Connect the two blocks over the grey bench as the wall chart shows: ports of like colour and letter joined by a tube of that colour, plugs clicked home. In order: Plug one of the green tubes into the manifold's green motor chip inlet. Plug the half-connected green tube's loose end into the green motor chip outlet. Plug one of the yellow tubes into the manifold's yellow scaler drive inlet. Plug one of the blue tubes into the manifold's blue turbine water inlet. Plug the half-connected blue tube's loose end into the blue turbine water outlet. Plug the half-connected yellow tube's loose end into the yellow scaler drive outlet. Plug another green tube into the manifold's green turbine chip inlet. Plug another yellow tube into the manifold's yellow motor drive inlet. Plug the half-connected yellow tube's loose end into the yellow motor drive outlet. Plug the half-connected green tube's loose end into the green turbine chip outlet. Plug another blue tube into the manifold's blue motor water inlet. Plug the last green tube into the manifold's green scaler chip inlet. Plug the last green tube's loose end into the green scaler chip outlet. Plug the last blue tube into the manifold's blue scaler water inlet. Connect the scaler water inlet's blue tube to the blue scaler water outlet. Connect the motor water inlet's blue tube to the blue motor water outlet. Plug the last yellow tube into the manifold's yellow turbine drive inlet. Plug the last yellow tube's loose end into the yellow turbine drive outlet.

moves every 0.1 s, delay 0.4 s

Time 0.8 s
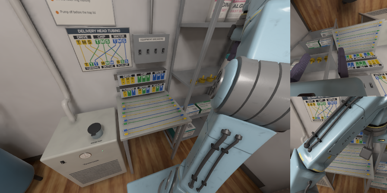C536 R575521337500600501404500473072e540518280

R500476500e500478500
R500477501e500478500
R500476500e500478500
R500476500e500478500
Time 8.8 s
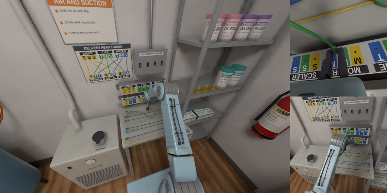C536 R498662445485586550404500472013e526571358

hold
hold
hold
hold
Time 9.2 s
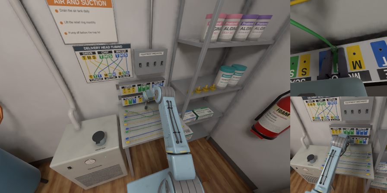C536 R496664451485585550404500472013e525576360

R498496505
R496494510
R496496511
R497498510
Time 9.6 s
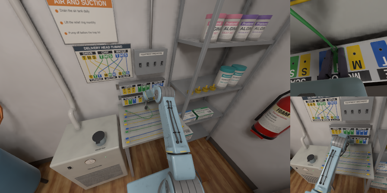C536 R496664451485585550404500472013e525576360

R497499512501500500500
R495500514
R496500513
hold
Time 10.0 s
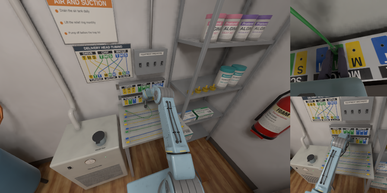C536 R495662454485585550404500473013e524578361

hold
R499499503
R500499501502499500510
R500499500502500500509
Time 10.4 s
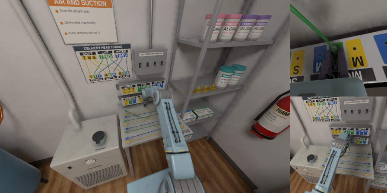C536 R494662458486586549404500473013e523582363

hold
hold
R500498499
R500489492500499500500
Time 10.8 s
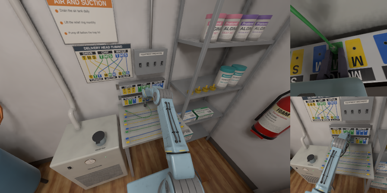C536 R494662457486585550404500472020e523582362

R498480483499497500500
R487481471498489500500
R473490462496481499500
R464497458496475498500
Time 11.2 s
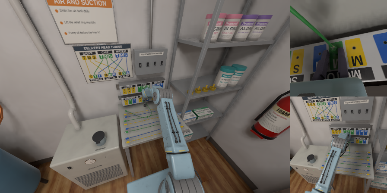C536 R494661456486585551404500473023e523581362

R460501458496472497500
R458508463497471498500
R456514471499471500500
R454522480501472503500
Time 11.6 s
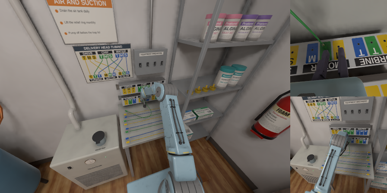C536 R487655443477587544411500454023e526570357

R454525488503474505500
R463523494503479505500
R474517497502485504500
R487509499501492503500
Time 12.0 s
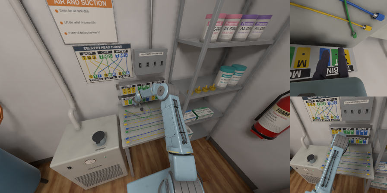C536 R468659429463588529438500421023e528571358

R496503500
hold
hold
R491510501499504500500
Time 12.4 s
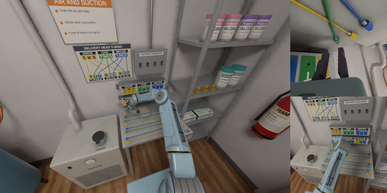C536 R454668426451585520463500407023e528586364

R483520502500508499500
R484523502500507499500
R492518502500504500478
R498511502
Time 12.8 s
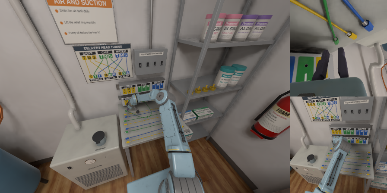C536 R453668427451585520463500407023e528587365

hold
hold
hold
hold
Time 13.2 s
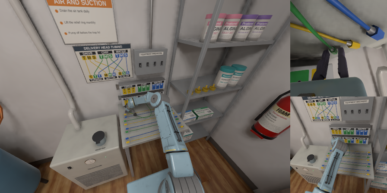C536 R448677428453585524455500411019e520591365

R501497500
R504485499
R509472497500501500500
R520464495499505498500e514465490
